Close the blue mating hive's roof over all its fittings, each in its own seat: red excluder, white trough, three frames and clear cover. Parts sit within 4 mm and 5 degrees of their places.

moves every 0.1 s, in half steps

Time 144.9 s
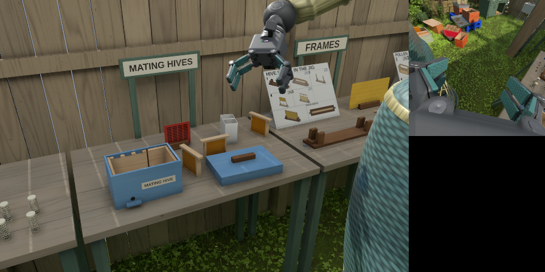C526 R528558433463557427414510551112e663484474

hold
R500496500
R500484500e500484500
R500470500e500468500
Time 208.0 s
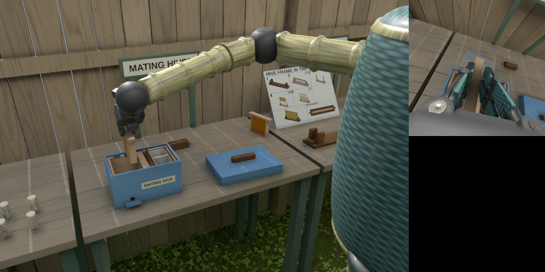C526 R434611493471567568592499539021e550552519

R500530498
R498530498
R500538500
R502550500
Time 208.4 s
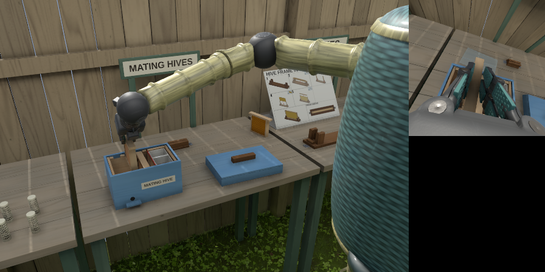C526 R434618492471567568592499539021e549556518

R502560500
R500564500
R500562500500500502500
R500554498
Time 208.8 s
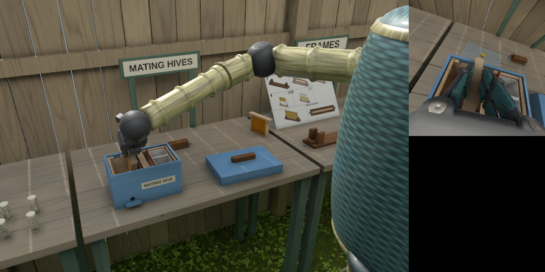C526 R434632492471567568592500539021e549563517

R502540498
R502530500
R500520500
R500512500
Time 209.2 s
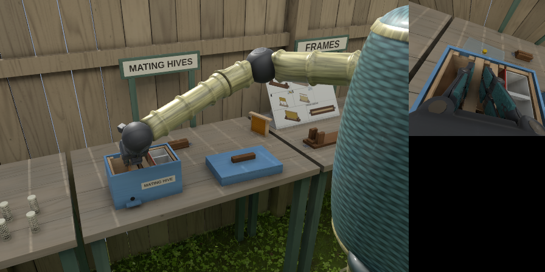C526 R434639492471567568592500539021e548567516

R500506500
hold
hold
R500502500500500500510
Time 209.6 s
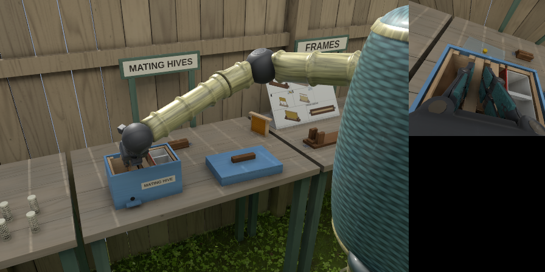C526 R434639492471567568592500539022e548567516

R500502500500500500505
hold
hold
R500486498
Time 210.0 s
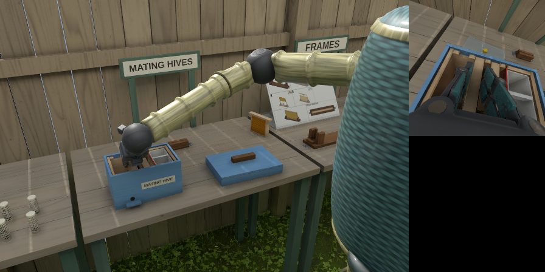C526 R434640492471567568592500539026e548568516

R500460498
R516448512
R542454534
R566468554500498500522
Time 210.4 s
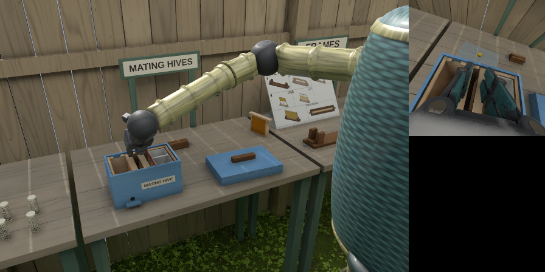C526 R440630497471567568592500539026e552562521

R578480563500496500500
R582488565500496500500
R584492563500496498500e590490565
R584492565500496498500e590488559
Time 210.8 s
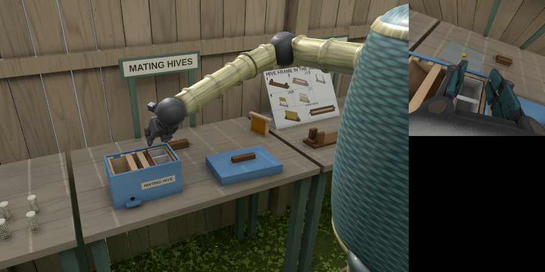C526 R458627511468567567590500543048e571558536

R584494567500494500500e596484557
R584498567502494500500
R582496565500496500500
R580494565500496500500
